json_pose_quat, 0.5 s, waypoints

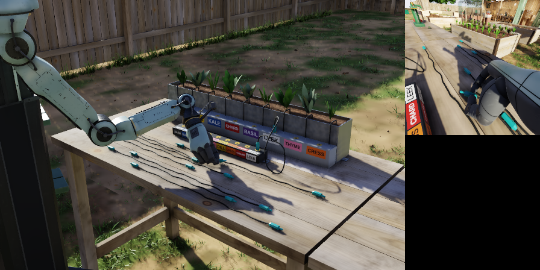R 466 515 12, 42 30 -86, 58 -82 0, 0, tips 22 40 129, 25 66 131, 8 52 77, -14 50 70. Base. Camera 1475 -635 760, -63 67 -38, 73 68 -3
{"arm": {"position": [0.466, 0.515, 0.012], "rotation": [0.080, -0.918, -0.291, -0.257], "gripper": 0.000, "thumb": [0.022, 0.040, 0.129], "index": [0.025, 0.066, 0.131], "middle": [0.008, 0.052, 0.077], "ring": [-0.014, 0.050, 0.070]}, "base": [0.000, 0.000, 0.000]}

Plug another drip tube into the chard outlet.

{"arm": {"position": [0.466, 0.507, -0.003], "rotation": [0.080, -0.918, -0.290, -0.257], "thumb": [0.023, 0.046, 0.126], "index": [0.027, 0.060, 0.128], "middle": [0.008, 0.053, 0.076], "ring": [-0.014, 0.052, 0.068]}}
